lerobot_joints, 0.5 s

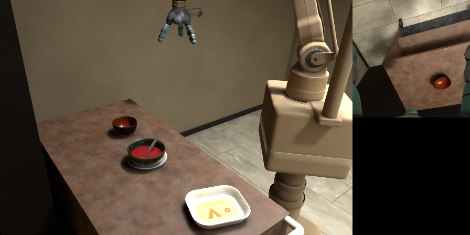R joints 5 21 107 0 90 -95, 583 -52 1257, 0 0 -100, 0 100 0, 133, tips 0 -80 120, 70 40 120, -70 40 120. Torso joints 237. Camera 392 1279 1570, 13 -88 -46, -99 -15 3
{"j1.pos": 5.4, "j2.pos": 21.4, "j3.pos": 106.7, "j4.pos": 0.0, "j5.pos": 90.0, "j6.pos": -95.4, "grip.pos": 100, "thumb_x.pos": 0.0, "thumb_y.pos": -80.3, "thumb_z.pos": 119.6, "index_x.pos": 69.5, "index_y.pos": 40.1, "index_z.pos": 119.6, "middle_x.pos": -69.5, "middle_y.pos": 40.1, "middle_z.pos": 119.6, "t1.pos": 237.0}

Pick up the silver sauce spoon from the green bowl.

{"j1.pos": 5.0, "j2.pos": 21.2, "j3.pos": 107.6, "j4.pos": 1.7, "j5.pos": 89.0, "j6.pos": -91.1, "grip.pos": 91, "thumb_x.pos": 0.0, "thumb_y.pos": -69.5, "thumb_z.pos": 119.8, "index_x.pos": 59.7, "index_y.pos": 34.7, "index_z.pos": 119.9, "middle_x.pos": -59.7, "middle_y.pos": 34.7, "middle_z.pos": 119.9, "t1.pos": 237.0}
